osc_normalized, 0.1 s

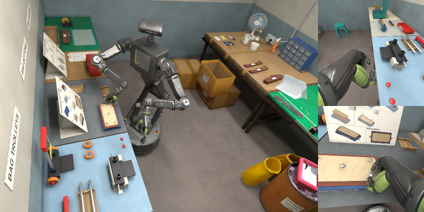R 402 -46 38, 35 29 -89, 64 -77 0, 11, tips 17 28 106, 17 66 108, 7 44 74, -10 40 66, -22 40 59. L 519 392 173, 56 -16 -82, -27 -96 1, 13, tips 18 -27 106, 17 -67 107, 6 -43 74, -10 -40 66, -21 -39 60. Base. Camera 1219 944 1332, -61 -38 -70, -64 76 15

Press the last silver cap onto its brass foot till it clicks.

[-0.006, 0.006, -0.003, 0.000, 0.000, 0.000, 0.76, 0.000, 0.000, 0.000, 0.000, 0.000, 0.000, 0.000, 0.000, 0.000, 0.000, 0.000, 0.000, 0.000, 0.000, 0.000, 0.000, 0.000, 0.000, 0.000, 0.000, 0.000, 0.72, 0.000, 0.000, 0.000, 0.000, 0.000, 0.000, 0.000, 0.000, 0.000, 0.000, 0.000, 0.000, 0.000, 0.000, 0.000, 0.000, 0.000, 0.000]
